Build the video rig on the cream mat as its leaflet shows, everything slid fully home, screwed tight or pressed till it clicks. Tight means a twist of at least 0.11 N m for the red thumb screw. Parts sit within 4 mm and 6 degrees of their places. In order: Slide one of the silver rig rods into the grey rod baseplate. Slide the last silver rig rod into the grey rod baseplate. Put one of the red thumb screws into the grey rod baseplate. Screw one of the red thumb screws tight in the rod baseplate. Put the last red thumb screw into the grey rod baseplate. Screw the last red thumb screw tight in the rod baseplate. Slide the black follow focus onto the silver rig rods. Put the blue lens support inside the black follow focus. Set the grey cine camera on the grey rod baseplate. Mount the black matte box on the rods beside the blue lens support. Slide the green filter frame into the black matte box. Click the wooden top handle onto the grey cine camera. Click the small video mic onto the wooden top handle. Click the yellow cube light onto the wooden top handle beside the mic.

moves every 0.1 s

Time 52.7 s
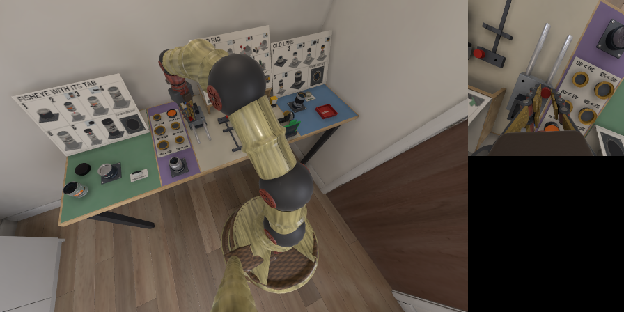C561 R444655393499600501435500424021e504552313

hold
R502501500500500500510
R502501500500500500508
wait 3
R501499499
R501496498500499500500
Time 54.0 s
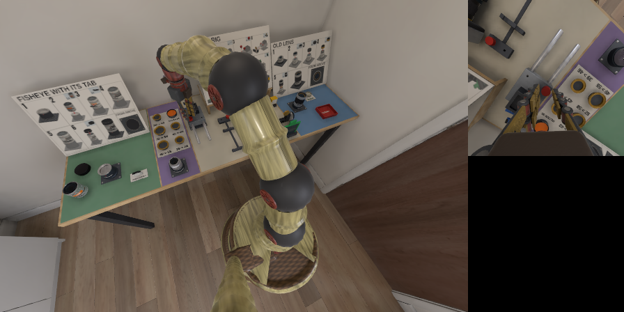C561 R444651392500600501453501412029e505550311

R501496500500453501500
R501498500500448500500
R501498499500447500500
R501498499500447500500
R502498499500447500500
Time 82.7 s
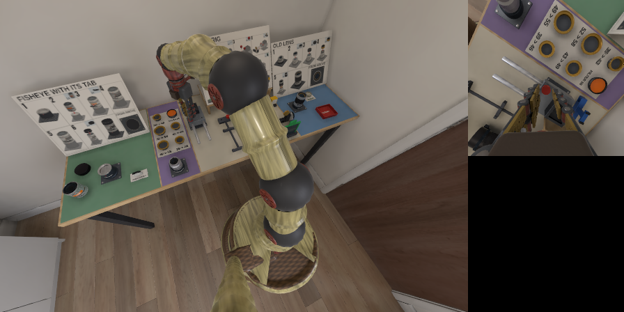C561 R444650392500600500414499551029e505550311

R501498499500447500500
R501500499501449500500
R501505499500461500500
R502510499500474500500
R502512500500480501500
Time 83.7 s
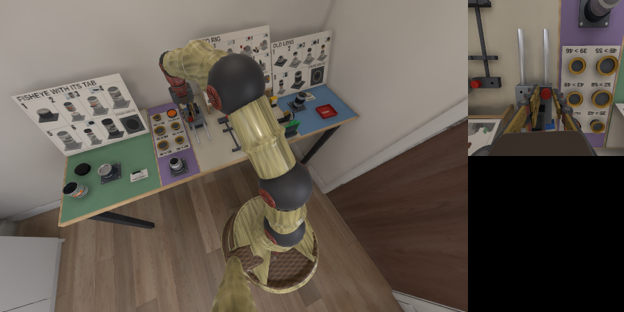C561 R444656392500600500409500458029e504552312

hold
R501498500
hold
hold
hold
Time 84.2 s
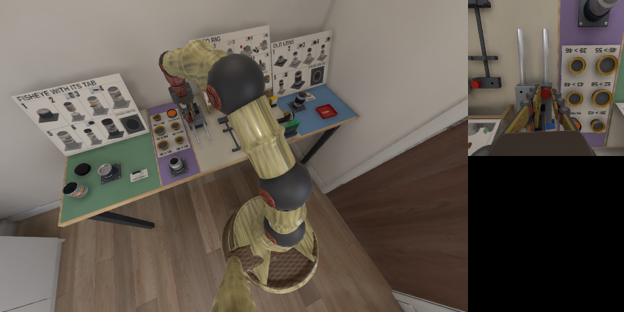C561 R444656392500600500409500459022e504552313

hold
hold
R502498499500503501500
R502498499500520500500
R502498499500539500500
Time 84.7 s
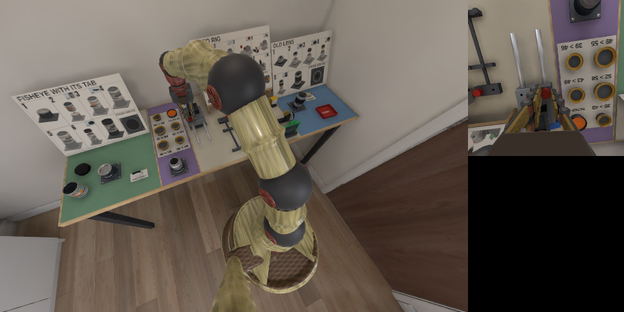C561 R444656392500600500404500470021e504552312

R502498499500548500500
R502498499500549500500
R502498499500549500500
R502498499500549500500
R502498499500549500500
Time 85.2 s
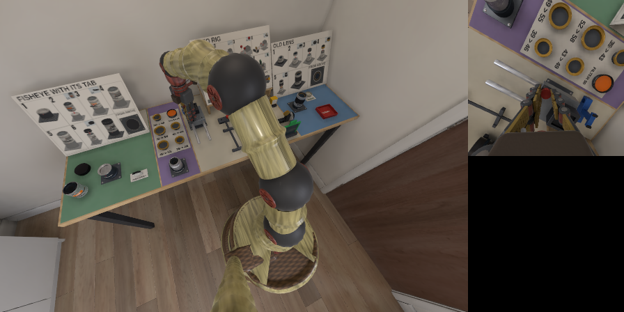C561 R444656392499600501424499565021e504552312

R502498499500549500500
R502498499500549500500
R502498499500549500500
R501498499500549500500
R501498499499549500500
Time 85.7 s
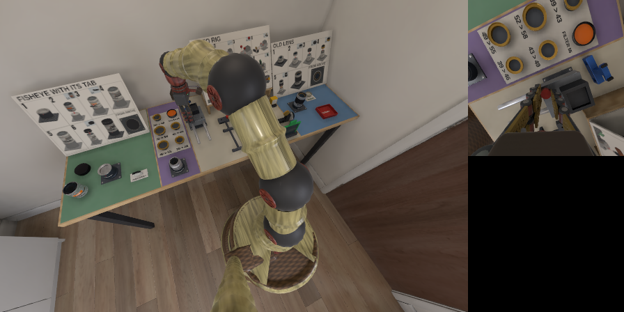C561 R444656392499600501506499600021e504552312

R501498499499550500500
R501498499500547500500
R502498499500529500500
R501498499500511500500
hold
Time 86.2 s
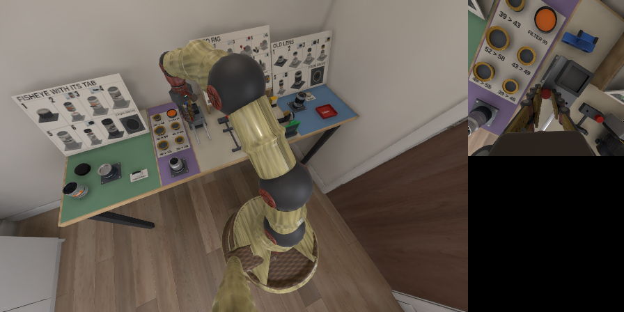C561 R444656392500600501556500583021e504552312

hold
hold
R502498500500500500510
R502498500500500500508
hold
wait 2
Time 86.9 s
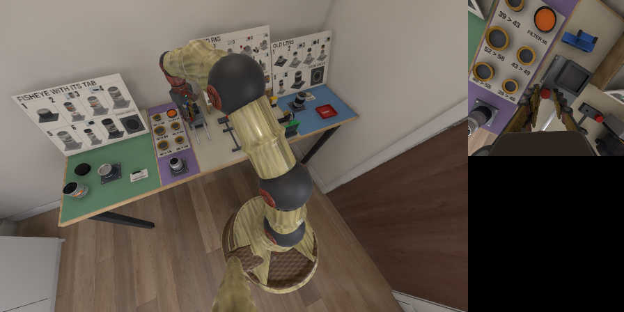C561 R444656393500600501556500583029e504552312

hold
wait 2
R501487499
R502476499500500500507
R506469501500498501500
R512471504500494500500
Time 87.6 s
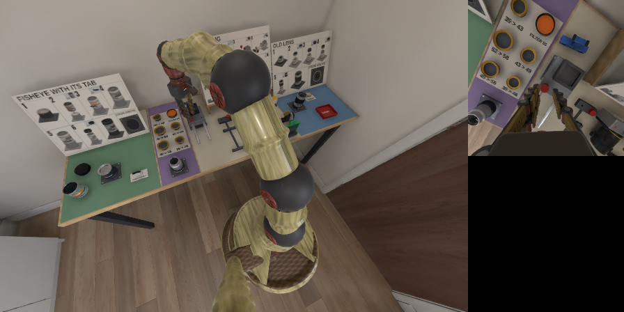C561 R445648393499600501555500583029e506550311

R526483510500485500500
R539497514500477500500
R546506516500474500500
R547507516500473500500
R547508516500473499500
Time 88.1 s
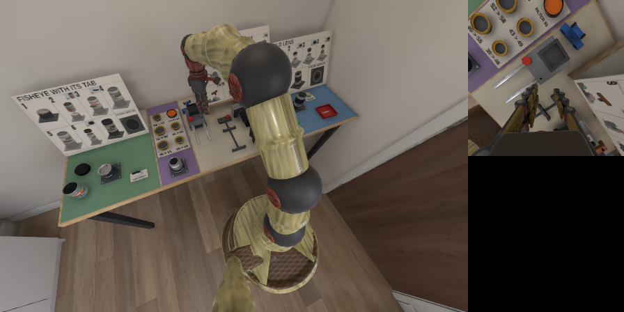C561 R464647400499600500518500598036e514547312

R547508517501473499500
R546508517501473500500
R545508515500474500500
R540510513500477499500
R531513511501482499500
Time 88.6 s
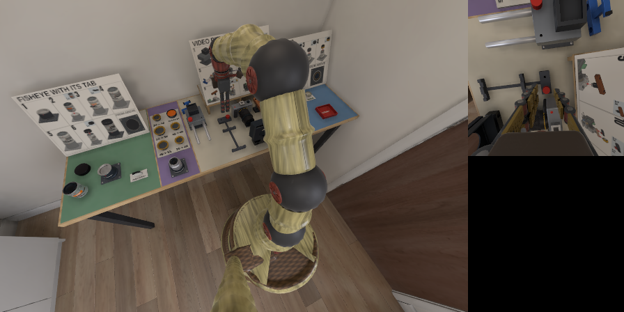C561 R489653410500600500466499594036e522548316

R518516506501490500500
R506515501
R501508499
hold
hold
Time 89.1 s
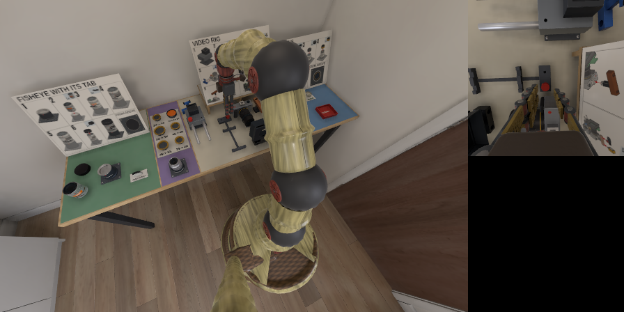C561 R492659411499600501461499592036e523549318

hold
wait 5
R502511499
R502523498
R501526498
R500519499
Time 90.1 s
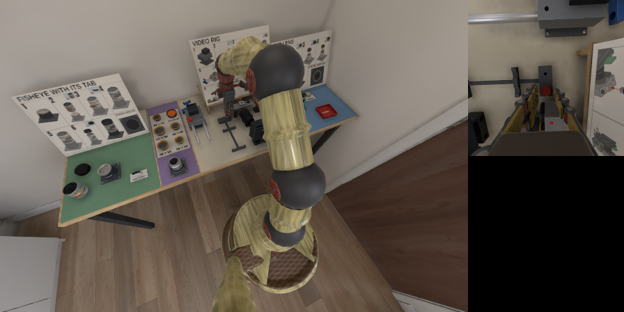C561 R492667410500600501461499592036e522552320

R501509499
hold
hold
R501498499500500500464
R501499500
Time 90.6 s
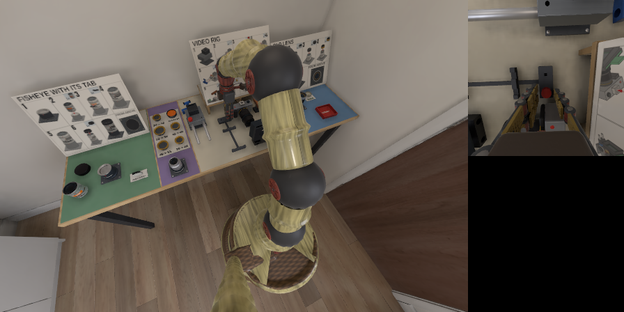C561 R492670410500600501461499592036e522553321

hold
hold
hold
hold
hold
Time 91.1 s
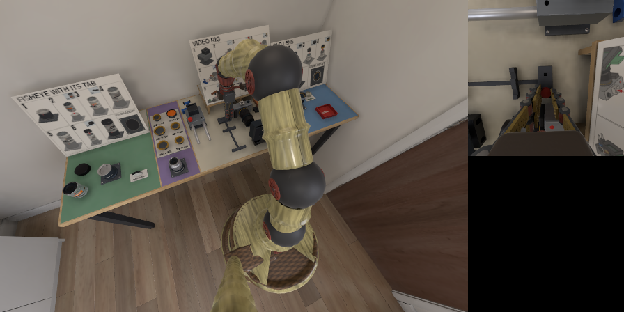C561 R493670410500600501461499592022e522553321

hold
hold
hold
hold
hold
R500488499
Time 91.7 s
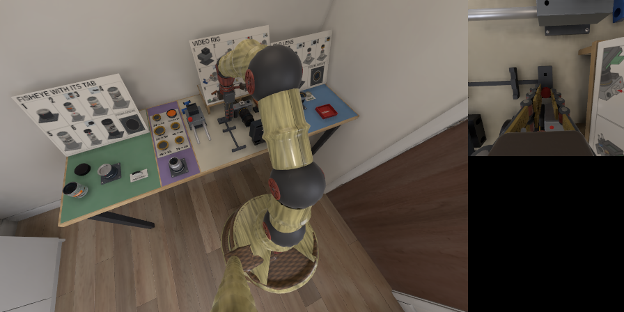C561 R493670410500600501461499592021e522553321

R499478498500498500500
R492474496500489500500
R484478493500479500500
R477483492500472499500
R474487490500469500500
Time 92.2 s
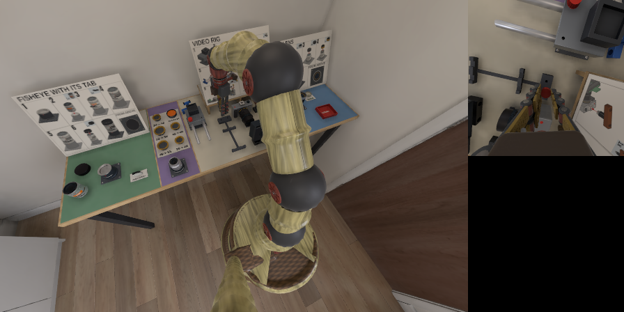C561 R486659408500600501437499578021e520549317

R473489489499467500500
R474489490499467500500
R474489490500467501500
R474489490500467501500
R474488490500467501500
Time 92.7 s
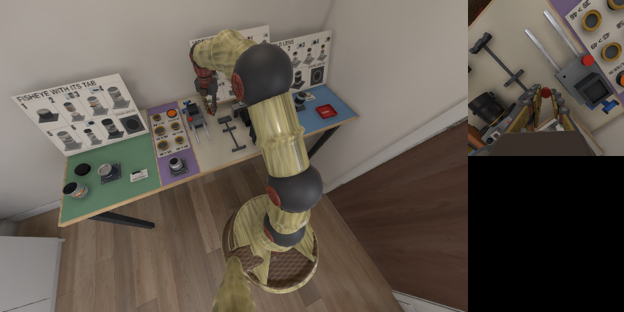C561 R469653402500600501402500520021e515549314

R474488490499468500500
R476490490499470500500
R479491491500473501500
R486496494500481501500
R493501496500489501500
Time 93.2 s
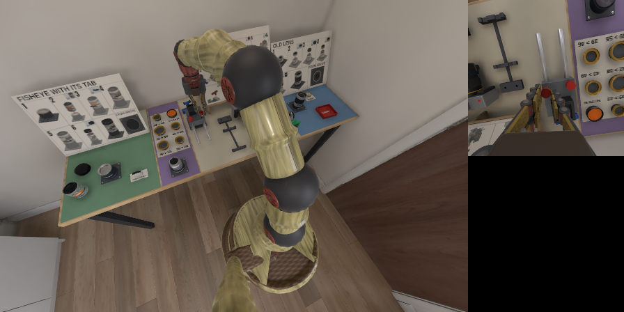C561 R458650398501600501404501473021e511549312

hold
R500500499500499500500
hold
hold
hold
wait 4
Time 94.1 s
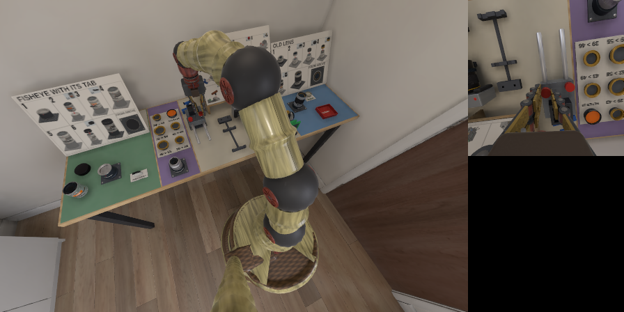C561 R458651398500600501404501471021e510549313

R501502499
R501506500500500501500
R501508500
R501507500
hold
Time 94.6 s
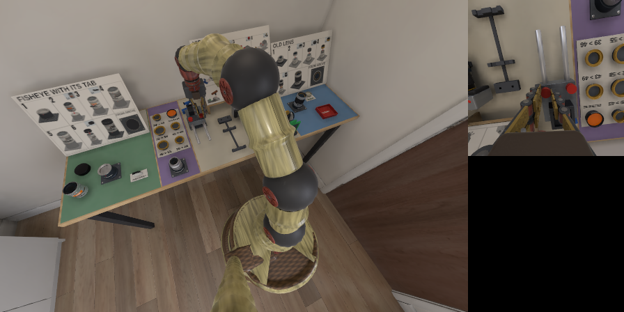C561 R457655398500600501404500471021e510550313

R501500499
hold
hold
R501500499500523500500
R501500499500546500500
R501500499500555500500
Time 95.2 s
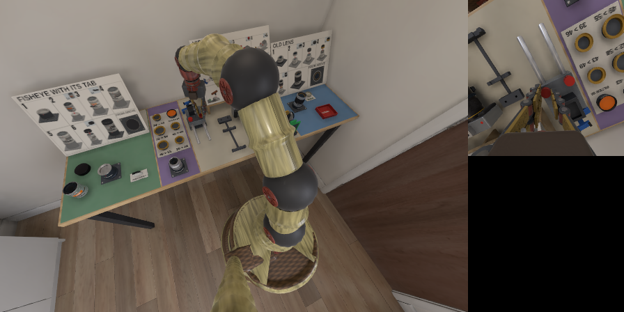C561 R457655398500600501401500514021e509550314

R501500499500555500500
R501500499500555500500
R501500499500556500500
R500500499500556500500
R500500499500556500500
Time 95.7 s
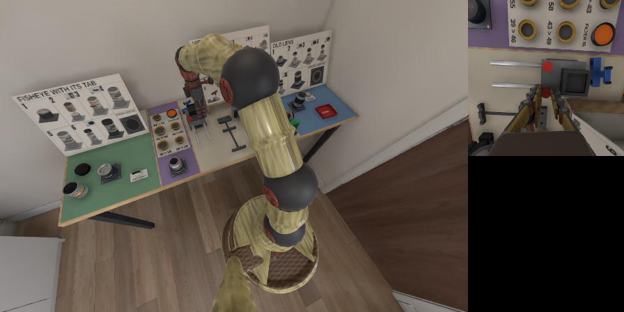C561 R457655398500600501462499593021e509550314

R500500499500555500500
R500500500500555500500
R500500500500556500500
R500500500500556501500
R500500500501555501500
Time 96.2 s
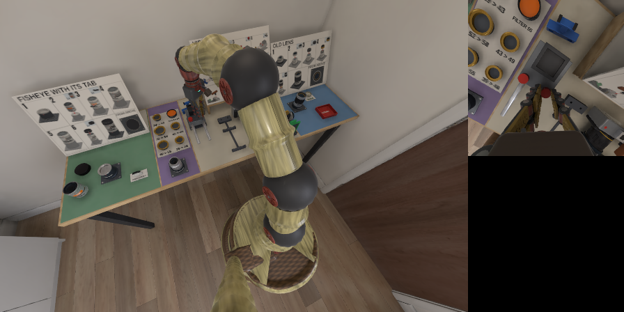C561 R458655398500600500560500580021e509550314

R500500500501555500500
R500500501500556500500
R500500501500556501500
R500500501501556501500
R500500501501556500500
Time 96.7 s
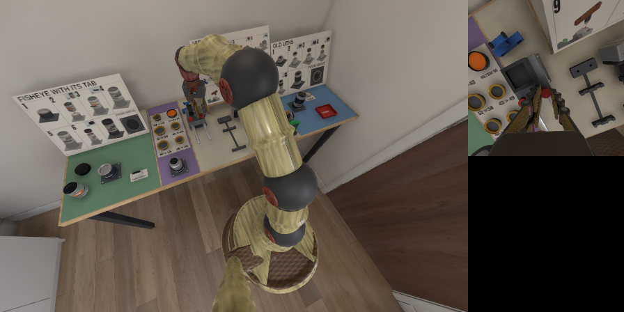C561 R457655398500600500599500488021e509550314

R500500501501555500500
R501500501501555500500
R501500501501556500500
R501500501501556500500
R501500501501555500500
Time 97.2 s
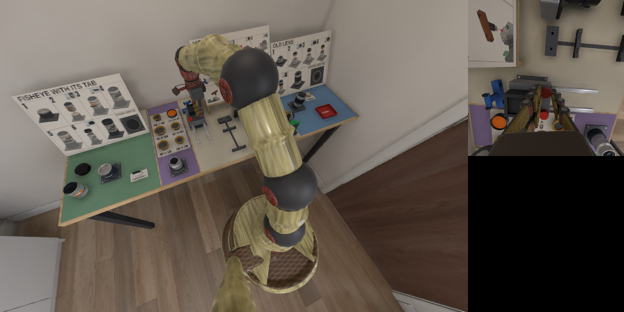C561 R457655398500600500550500413021e509550314

R501500501501555500500
R501500500501556500500
R501500500501556500500
R502500500501556500500
R502500500501552500500
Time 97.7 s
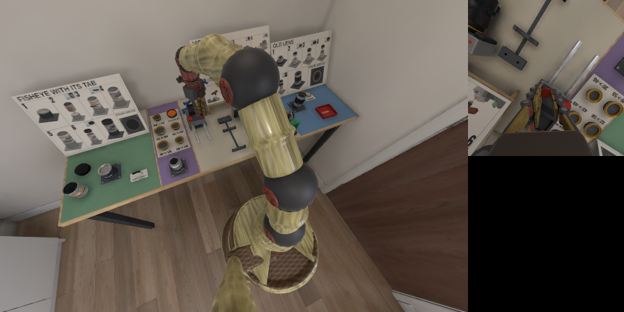C561 R457655398499600501450500413021e510550314

R502500500500532499500
R501500500500512499500
hold
hold
R502500500501500500510
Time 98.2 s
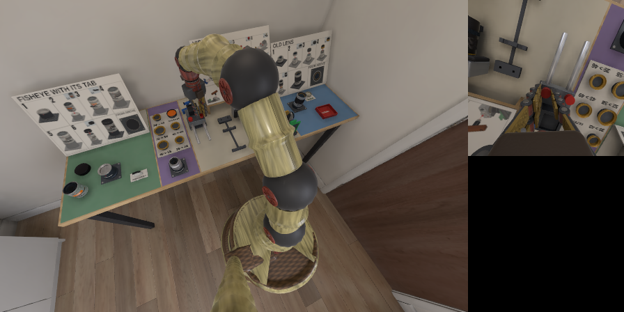C561 R457655398500600500427500431021e509550314

R502500500501500500508
hold
hold
hold
R501498499
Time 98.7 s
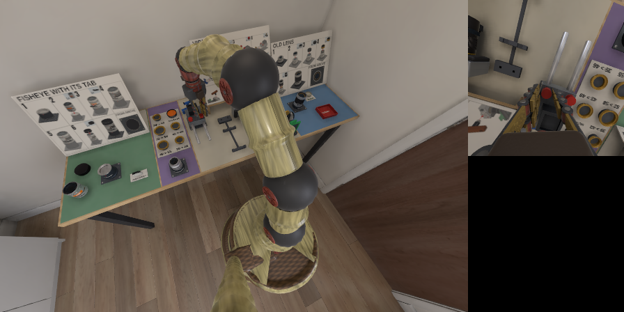C561 R458656398500600501427500431029e510550313

R501496498500498500500
R501492499500492500500
R501486499500485500500
R501484499500482500500
R501486499500479500500
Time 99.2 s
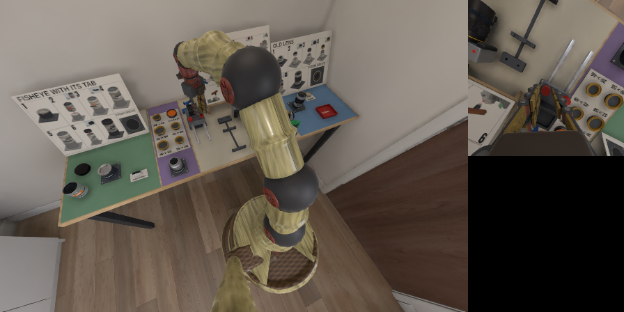C561 R458651398500600501442501419029e510549312

R501491500500466500500
R501496500500453500500
R501499499500448500500
R502499499500447500500
R502498499500446500500
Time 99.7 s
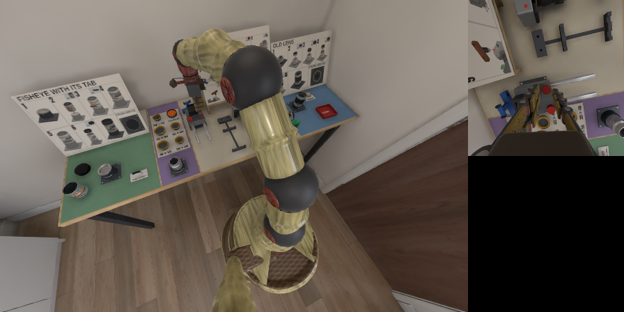C561 R458650398500600501531501405029e511549312

R501498499499446500500
R501498499499447500500
R501498500500447501500
R502498500500447501500
R502498499500446500500
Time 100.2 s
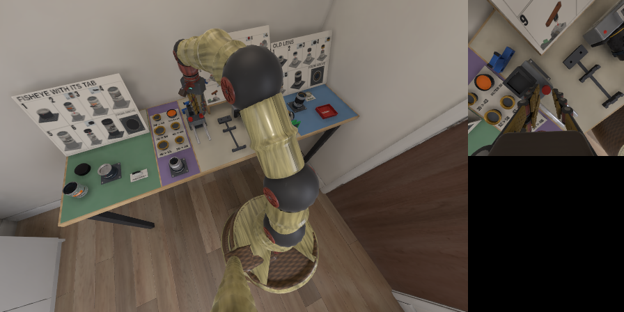C561 R458649398500600501597501476029e511549312

R501498499500446500500
R501498499500447500500
R501499499500447500500
R501499499500446500500
R501498500500446500500
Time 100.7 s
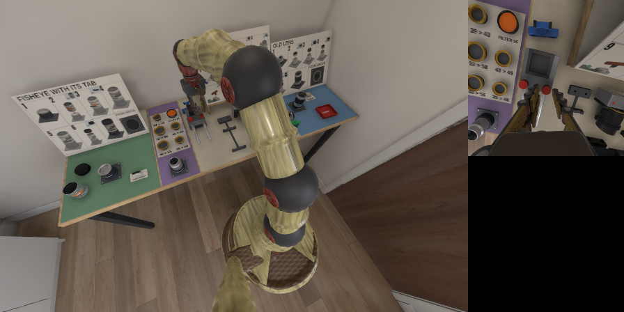C561 R457650398500600501571500570029e510549312

R501498500500447500500
R501498499500447500500
R501499499500447500500
R502498499500446501500
R502498499500446501500
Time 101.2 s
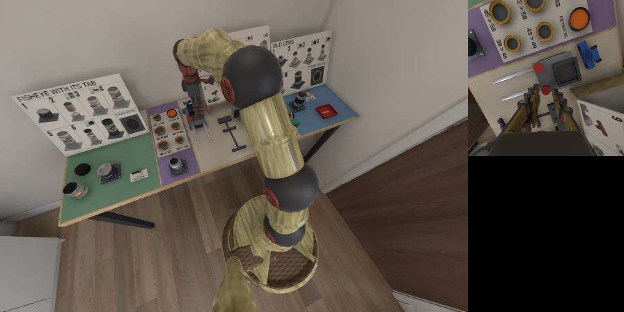C561 R458650398500600500478500598029e511549312

R501498500500447500500
R501498500501447500500
R501499499500446500500
R502498499500446500500
R501498499500447500500
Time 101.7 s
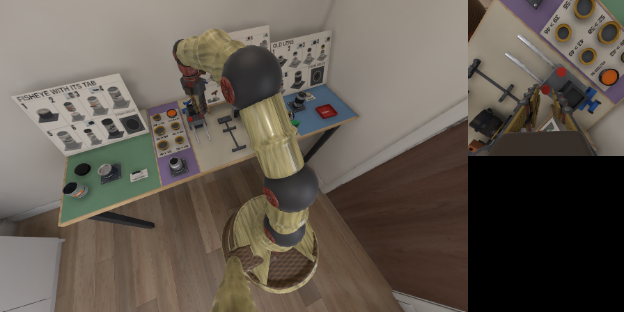C561 R458649398500600501406500533029e510549312

R501499499500449501500
R501505499500461501500
R502510500500474500500
R501512500500480500500
R501509500500483500500
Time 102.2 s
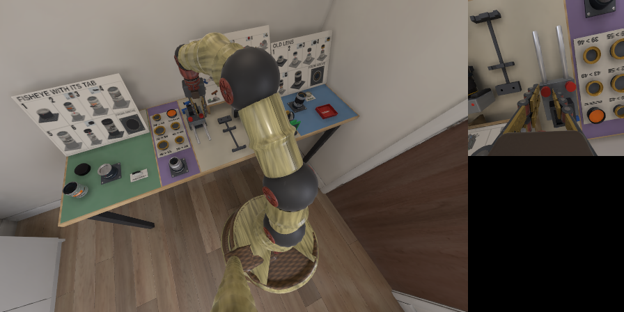C561 R457654398500600500404500474029e510550313

R501504499500490500500
hold
hold
R502499499500500500471
hold
hold
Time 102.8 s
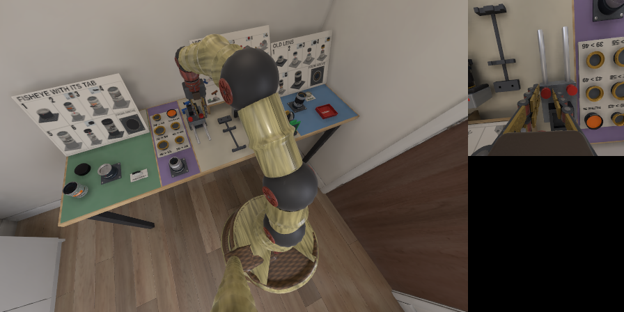C561 R458655398500600500405500468029e510550314

hold
hold
hold
hold
hold
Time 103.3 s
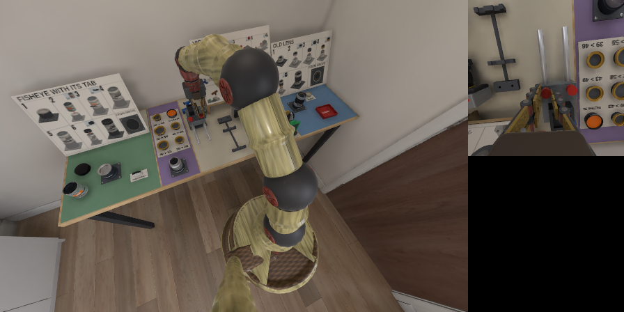C561 R458655398500600500405500468021e510550314

R501498499501503500500
R501498499501522500500
R501498499500541500500
R501498499500550500500
R501498499500551500500
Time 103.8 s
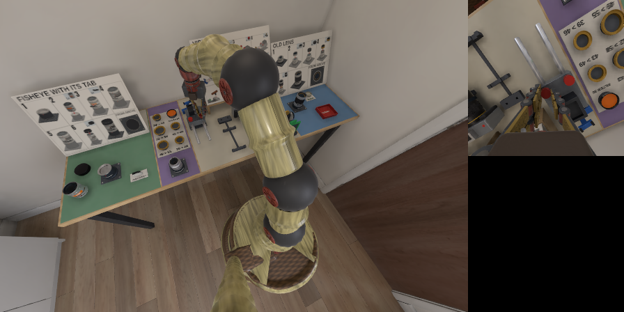C561 R458655398500600501402500519021e510550313

R501498499500551501500
R501498499500551501500
R501498499500552500500
R501498499500552500500
R500498499500551500500
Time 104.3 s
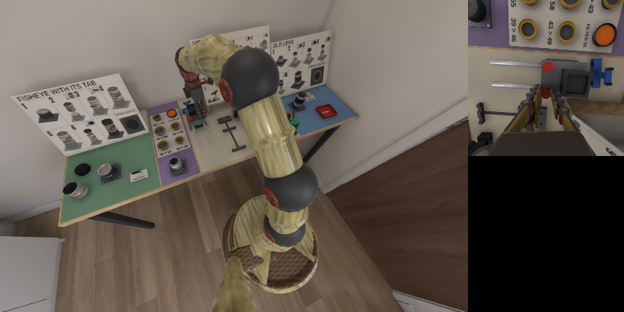C561 R458655398500600501460499592021e510550313

R500498499500551500500
R500498499500552500500
R500498500500552501500
R500498500501551501500
R500498500501551500500
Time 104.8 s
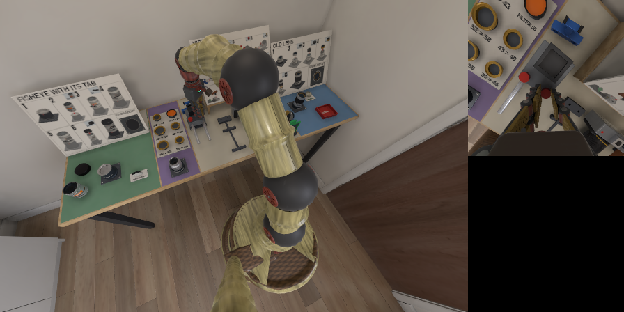C561 R458655398500600501553499585021e509550314

R500498500500551500500
R500498500500552500500
R500498500501552500500
R500498500501551500500
R500498500501551500500
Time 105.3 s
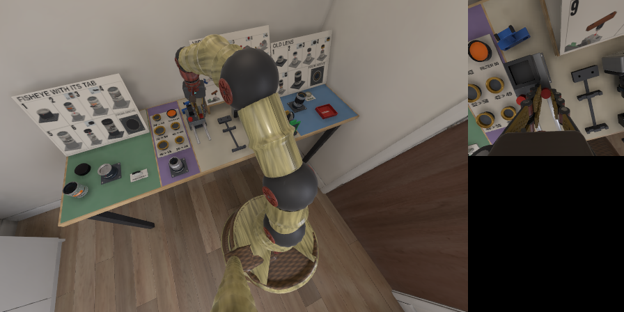C561 R457656398500600500600500503021e509550314

R500498500501552500500
R501498500501552500500
R501498500500551500500
R501498500500551501500
R501498500501551500500
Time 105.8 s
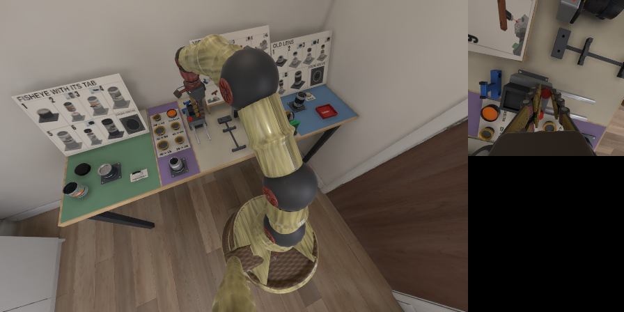C561 R458656398500600500567500425021e510550314

R501498500501552500500
R501498500501552500500
R501498500501551500500
R501498500501551500500
R501498500501552500500
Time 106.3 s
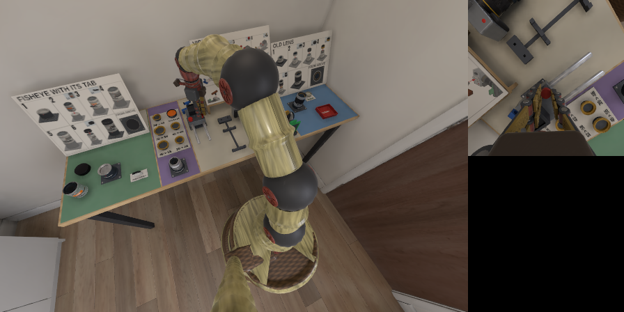C561 R457656398500600500466500406021e510550314

R501498500501548500500
R501498500501530500500
hold
hold
hold
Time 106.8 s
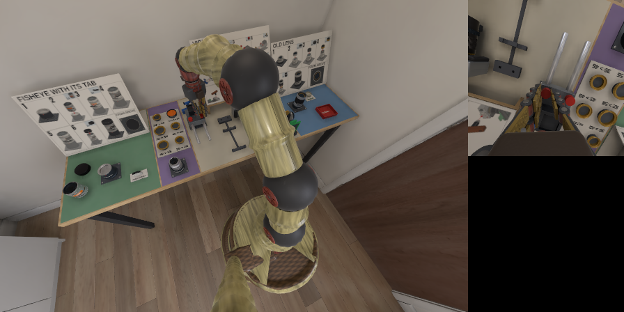C561 R457656398500600500428500431021e510550314

R501498500500500500510
R501498500500500500508
hold
hold
hold
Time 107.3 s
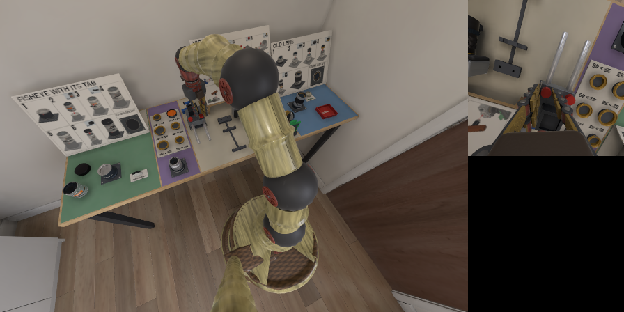C561 R457655398500600500428500431029e510550314

hold
R502495498501495500500
R502489498501488500500
R501485499500483500500
R501484500500481500500
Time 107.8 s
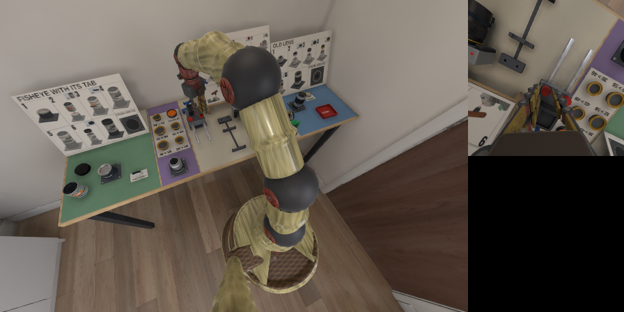C561 R458651398500600501442501418029e510549313

R501489500500473500500
R501494499500460500500
R501497499499450500500
R501498499500447500500
R502498499500447500500
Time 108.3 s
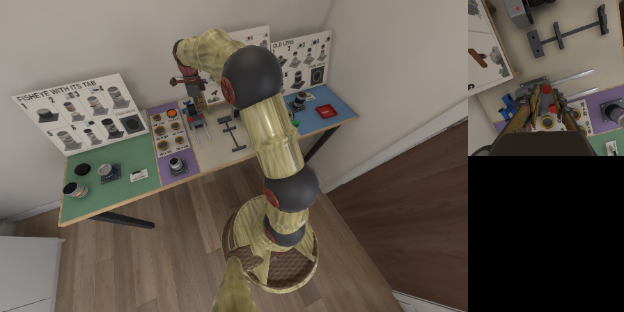C561 R457650398500600501521501402029e511549312

R502498499500446500500
R501498500500446500500
R501499499500447500500
R501498499500447500500
R501498499500446500500
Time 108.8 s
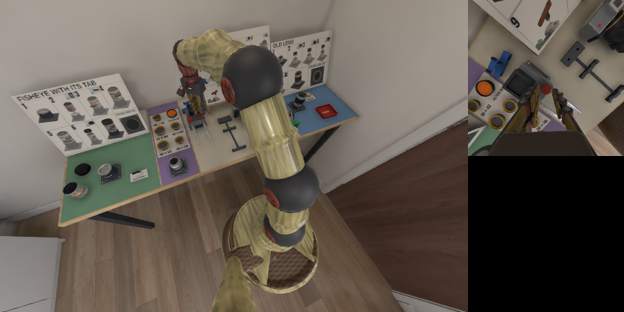C561 R457650398500600501594501467029e511549312

R501498500500446500500
R502499499500447500500
R502498499500447500500
R501498499500447500500
R501498500500446500500
